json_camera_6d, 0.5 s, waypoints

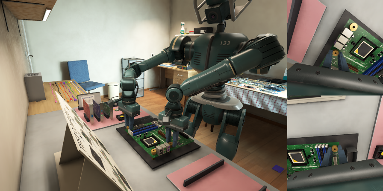R -69 147 802, -1 95 31, -65 -24 72, 19. L 114 189 674, 0 95 31, -77 -20 61, 19. Base. Camera 443, 1 -95 -31
{"right": {"position": [-0.069, 0.147, 0.802], "rotation": [-0.757, 0.197, -0.623, -0.653, -0.237, 0.719], "gripper": 0.019}, "left": {"position": [0.114, 0.189, 0.674], "rotation": [-0.639, 0.233, -0.733, -0.769, -0.200, 0.607], "gripper": 0.019}, "base": [0.000, 0.000, 0.000]}

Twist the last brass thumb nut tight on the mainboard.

{"right": {"position": [-0.069, 0.147, 0.800], "rotation": [-0.873, 0.146, -0.465, -0.488, -0.271, 0.830], "gripper": 0.013}, "left": {"position": [0.115, 0.191, 0.670], "rotation": [-0.998, -0.026, 0.060, 0.065, -0.308, 0.949], "gripper": 0.029}, "base": [0.000, 0.000, 0.000]}
